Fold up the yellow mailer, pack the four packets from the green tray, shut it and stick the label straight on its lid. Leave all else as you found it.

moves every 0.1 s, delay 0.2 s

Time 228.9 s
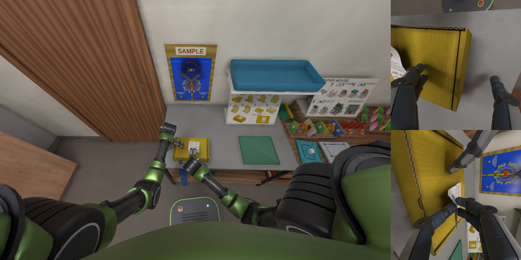C558 R499706337498549587499413549000t500494645i512507646m488506646e566655242 L467715352532595499405532503123t500575646i512433649m488438650e452651267 E494557

R501505502 L522501515500500499500i500496499
R501504500503499500500 L523503509500500498500
L520503504i500499500m500498499
L516502501
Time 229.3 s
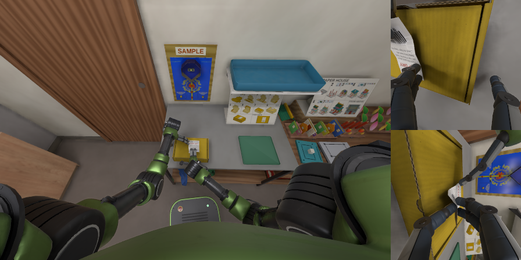C558 R499708338496544589498410544000t500494645i512507646m488506646e566655241 L474715358533594499406533503126t500575646i512426647m488427647e455648274 E494557

L509501500
hold
Ri500494497m500496499
hold
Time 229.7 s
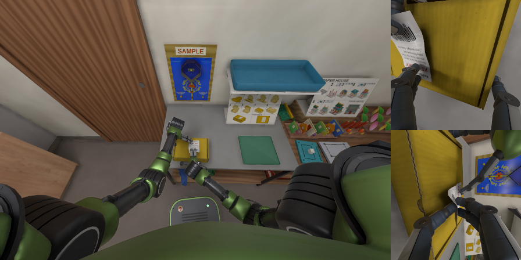C558 R499708338496544590498410544000t500494645i512507646m488506646e567655241 L478716359534594499406534503126t500575646i512426647m488426647e456647275 E494557

L500499499
hold
hold
R500499499
